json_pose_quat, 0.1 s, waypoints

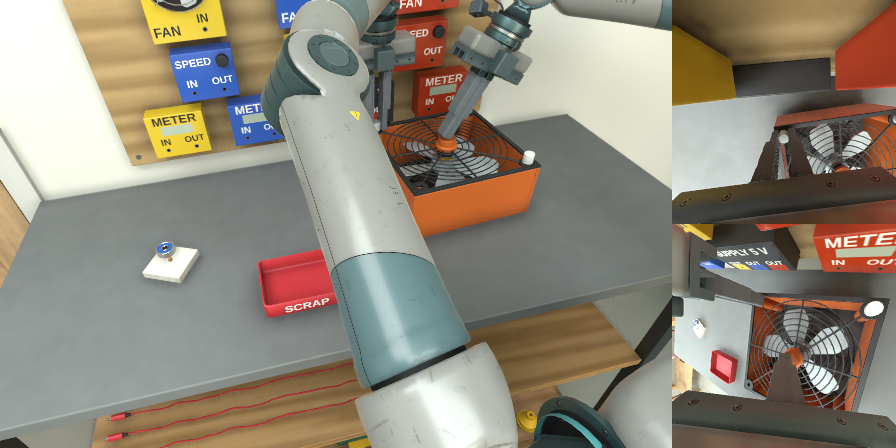R 655 1 137, -2 47 -88, 5 -88 -47, 0. L 753 106 119, 0 0 -100, 5 -100 0, 16. Base. Camera 3 355 546, 74 -15 -66, -24 -97 -5
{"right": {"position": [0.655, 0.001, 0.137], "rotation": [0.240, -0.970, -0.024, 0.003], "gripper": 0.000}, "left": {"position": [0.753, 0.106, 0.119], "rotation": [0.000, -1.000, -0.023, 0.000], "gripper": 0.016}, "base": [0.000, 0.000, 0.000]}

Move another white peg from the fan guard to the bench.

{"right": {"position": [0.655, 0.002, 0.126], "rotation": [0.231, -0.973, -0.025, 0.004]}, "left": {"position": [0.754, 0.106, 0.135], "rotation": [-0.001, -1.000, -0.020, 0.000], "gripper": 0.000}}
